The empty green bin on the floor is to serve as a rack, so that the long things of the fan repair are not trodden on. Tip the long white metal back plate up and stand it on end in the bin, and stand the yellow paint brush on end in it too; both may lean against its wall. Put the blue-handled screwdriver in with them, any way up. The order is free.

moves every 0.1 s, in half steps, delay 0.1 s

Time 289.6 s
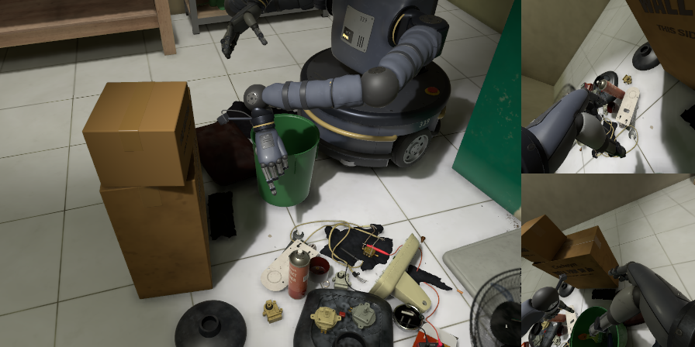C542 R484650552519557420403526495096t515488623i521606624m504606625r487607622l472604602e472658654 L504711464512599502471502596063t515506625i515400625m506457574r490460566l478461560e568641476

L519548436494460516500
L522552438494460516500
L526564441494462513500
L526570444493466512500
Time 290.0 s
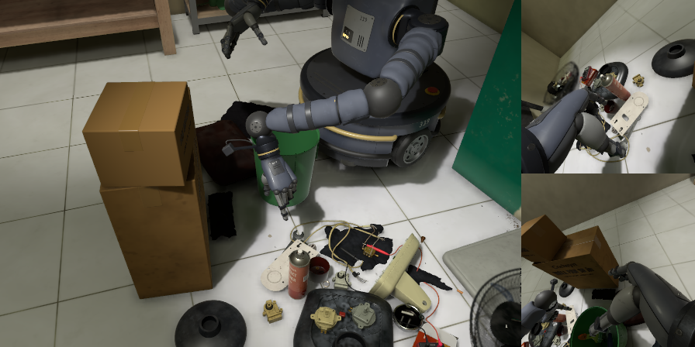C542 R484650552519557420403526495096t515488623i521606624m504606625r487607622l472604602e472658654 L509724451501600499444501583063t515506625i515400625m506457574r490460566l478461560e571648475

L525576448491470511500
L525580453492472509500
L521574462494476508500
L517560470495482506500e491532514
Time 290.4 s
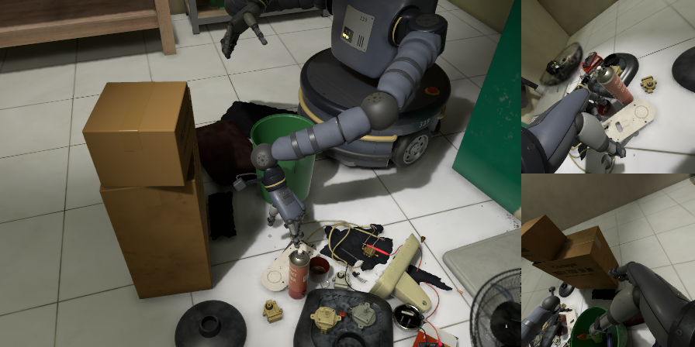C542 R484650552519557420403526495096t515488623i521606624m504606625r487607622l472604602e472658654 L514740441495600494429500570063t515506625i515400625m506457574r490460566l478461560e570659477

L511540480496488505500
L507524488497492503500
L502510494
hold
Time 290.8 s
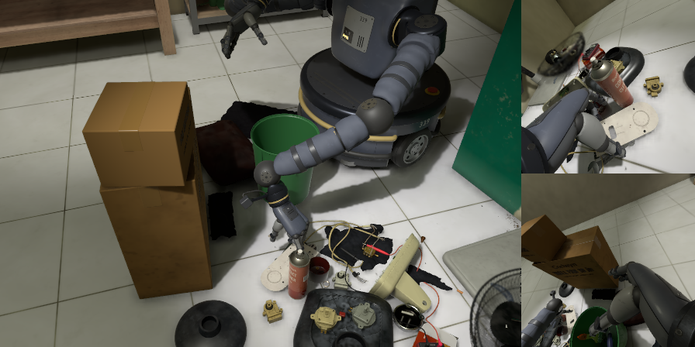C542 R484650552519557420403526495096t515488623i521606624m504606625r487607622l472604602e472658654 L515745438493599492425500567063t515506625i515400625m506457574r490460566l478461560e569663479

hold
hold
L502506501
L502514501
L503528500
